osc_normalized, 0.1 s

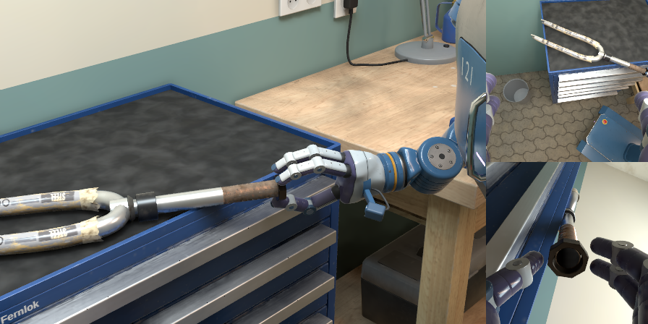R 366 -239 986, 97 23 -3, -7 38 92, 44, tips 0 -31 145, 12 30 146, -12 30 146. L 571 194 1417, 35 -58 -74, -83 -56 4, 126, tips 0 75 145, 12 -74 147, -12 -74 147. Camera 400 717 1474, 2 -91 -42, -100 -2 -2

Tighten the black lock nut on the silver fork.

[0.005, -0.002, 0.002, -0.321, -0.082, 0.010, 0.30, 0.000, 0.000, 0.000, 0.000, 0.000, 0.000, 0.000, 0.000, 0.000, 0.000, 0.000, 0.000, 0.000, 0.000, 0.000, -1.00, 0.000, 0.000, 0.000, 0.000, 0.000, 0.000, 0.000, 0.000, 0.000]
